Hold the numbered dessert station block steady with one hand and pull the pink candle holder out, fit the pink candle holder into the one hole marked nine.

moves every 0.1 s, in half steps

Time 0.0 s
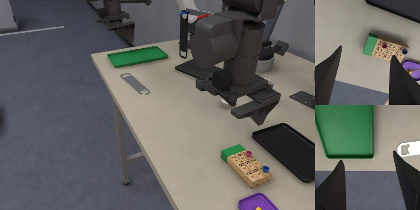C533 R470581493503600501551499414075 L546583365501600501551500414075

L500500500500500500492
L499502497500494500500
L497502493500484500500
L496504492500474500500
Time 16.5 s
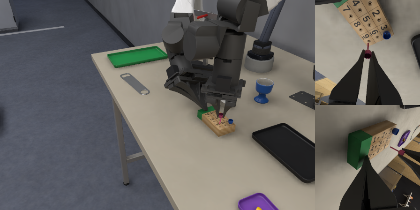C533 R531600400527557422556425465000 L536595381493598480595501470011

hold
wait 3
L499506497498500499500
L501508498
L502510497499498497500
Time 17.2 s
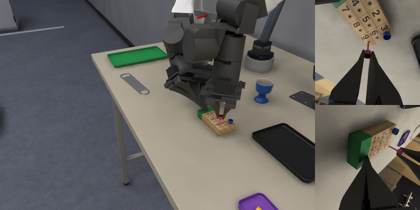C533 R531600400527557422556425465000 L536596381493598479595500470011

L504514498501498496500
L503516499502500494500
L503514499
hold
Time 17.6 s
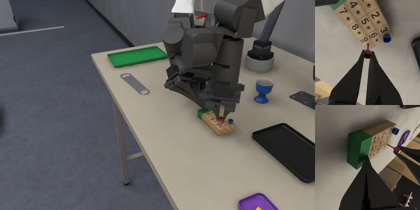C533 R531600400527557422556425465000 L536598381495598480595499470011

hold
hold
L504514501501500498500
L507524504
L510534507502502497500
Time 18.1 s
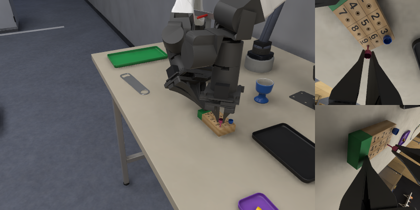C533 R531600400527557422556425465000 L536599381495598480595499470011

L517540504503500495500
L523540508504500491500
L529542510506500487500
L530538508507500486500
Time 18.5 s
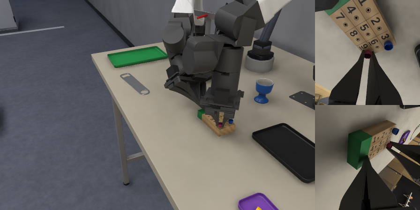C533 R531600400527557422556425465000 L536602381494598480596500470011

hold
hold
R507586548532502500500 L517522507504500491500
R505564535522502500500 L506508502501500496511
R507560533522502500500 L503506499501500498500
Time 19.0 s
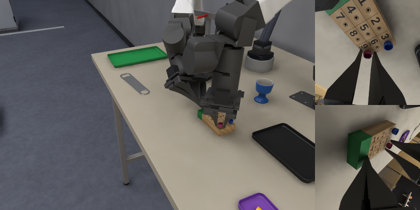C533 R531599400527556421556425466000 L536602381494598480595500470021

R507562533522502500500
L503506502
R504554534522502500500
R495514533513502502500 L500502500
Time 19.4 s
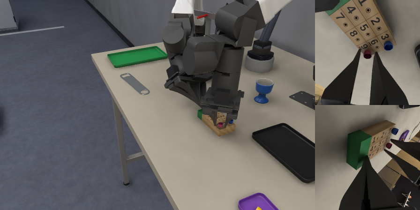C533 R531599400527555421556425466000 L536602381494598480596500470022

R488474535506500502500 L497496501500500500500
R482456555504500501500 L497478501
R470444569 L497460498501496503540
R465446580 L497454501502486504540
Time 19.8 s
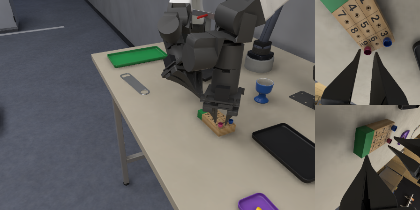C533 R528593409527558423556426464000 L536598381494598481596500471033

R467450579 L499460509507474504540
R472458575497500501500 L503476514509464504522
R478468569498500499540 L505490518511458502500
R482476560500500500540 L502496518511456502500
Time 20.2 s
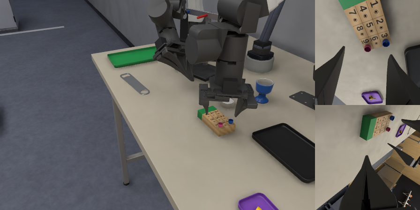C533 R523586421526556422557425465000 L536595383496599485600503492067

R485482550500500500540 L503498517511454502500
R490488532500500500540 L503498517511454502500
R496494517500500500540 L502498518512454503500
R498498506500500500540 L502498518512454503500
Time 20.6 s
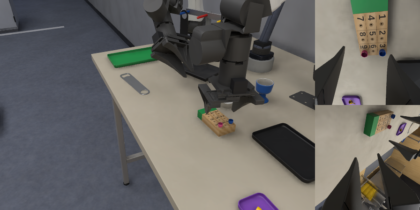C533 R521585426526557422557426465042 L536595386498600490598504519067

R498500506501500498540 L501500520512456503500
R501498506501498498528 L501506520511460502500
R501498506500498500500 L500516514509464501500
L501538510507476500500
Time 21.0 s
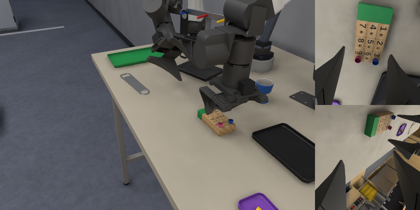C533 R521585426526557422557426465075 L536597389499600496591503541067

L501554506
L502554504503496499500
L502546504501498498500
L502528504
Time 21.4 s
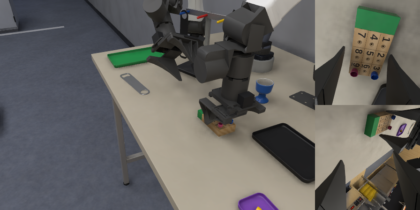C533 R521585426526557422557426465075 L536605390498600497590503544067

hold
hold
hold
L501506503501500498471
hold
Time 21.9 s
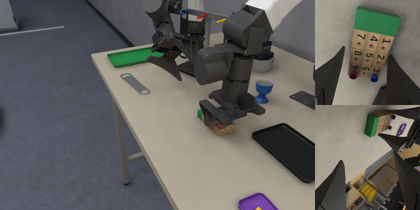C533 R521585426526557422557426465075 L537605390499600497590503544067

L500504500
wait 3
L499500502500500500500
L501496503499500502500
L500482500
L499464497
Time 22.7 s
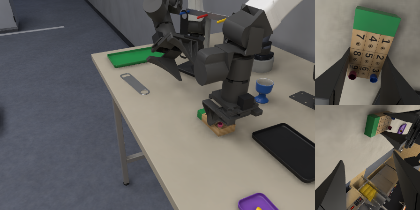C533 R521585426526557422557426465075 L537605390499600497590503544050

L501454477
L507456447
L515468416500500500500
L521480394
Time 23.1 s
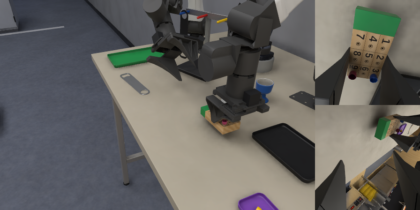C533 R521585426526557422557426465075 L539599383500600497590502544050

L520490384
L522498377500500500500
L524502381499500497500
L524502389
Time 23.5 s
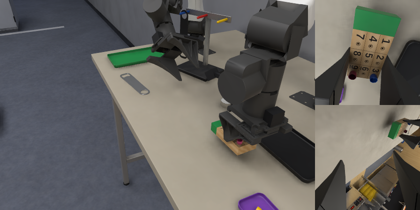C533 R521585426526557422557426465075 L542599362500600496590501544050

L521512408
L515530435
L510540463
L503538481
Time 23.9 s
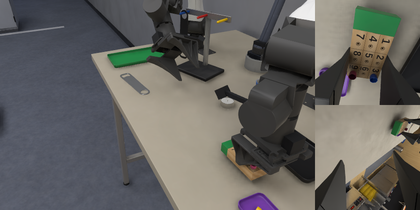C533 R521585426526557422557426465075 L545603350501600496590500544050

L501528491
L499516497
L501508498503500499518
hold
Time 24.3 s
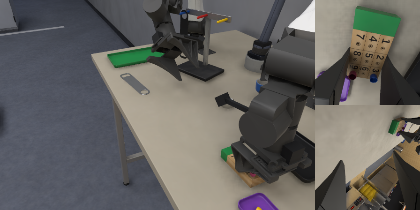C533 R521585426526557422557426465075 L545606349501600496590501544059

hold
L498504499500500500500
L498498499
L498488496499500502500
L498472496
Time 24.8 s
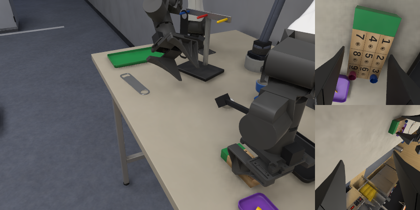C533 R521585426526557422557426465075 L545606349501600496590500543068

L498450496
L506428502
L521414512498500503500
L534414525
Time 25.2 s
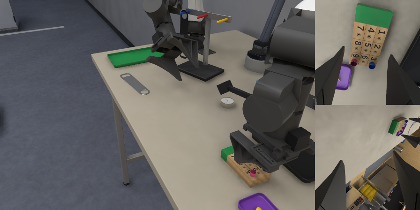C533 R521585426526557422557426465075 L547596350501600496590501544068

L543426533499500502500
L544444534500500500508
L541458532
L530470523
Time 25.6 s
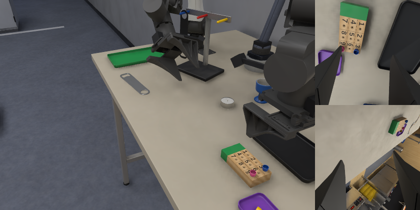C533 R521585426526557422557426465075 L553586355500600496590502544075

hold
hold
hold
hold
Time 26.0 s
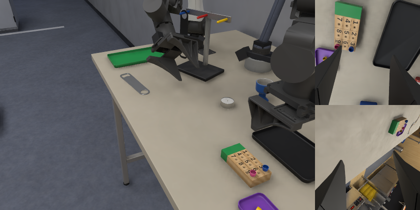C533 R521585426526557422557426465075 L555584356500600496590501544075

hold
hold
hold
hold
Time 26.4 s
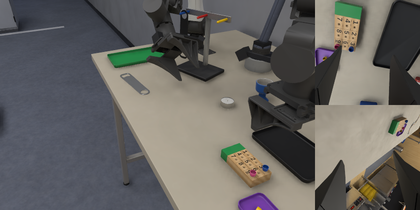C533 R521585426526557422557426465075 L555584356500600496590501544075

hold
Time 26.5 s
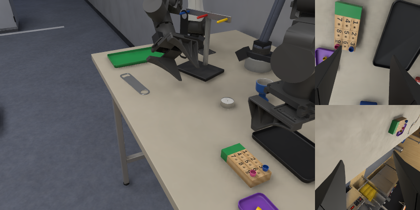C533 R521585426526557422557426465075 L555584356500600496590501544075

hold
hold
hold
hold
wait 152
done
